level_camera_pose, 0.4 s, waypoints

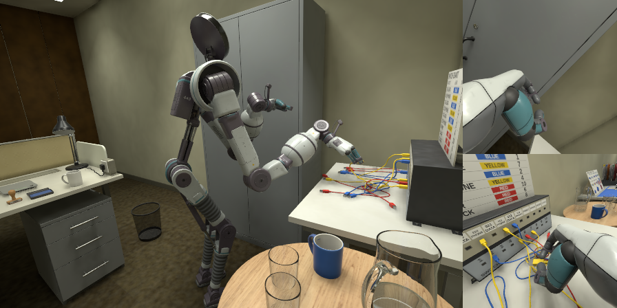R 608 358 1081, 64 76 -9, -13 -1 -99, 1, tips 23 43 134, 27 72 136, 9 56 78. L 350 92 1361, 94 34 -2, -2 0 -100, 7, tips 24 -39 133, 27 -78 135, 9 -54 93. Base. Camera 1251, -2 24 97, 100 7 0
R652589520564576491487499401001t500500500i500500500m500500500 L588523590594534498498500400007t500500500i500500500m500500500 B500500500

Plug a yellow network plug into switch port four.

R660593515552577463443499418000t504520489i505480488
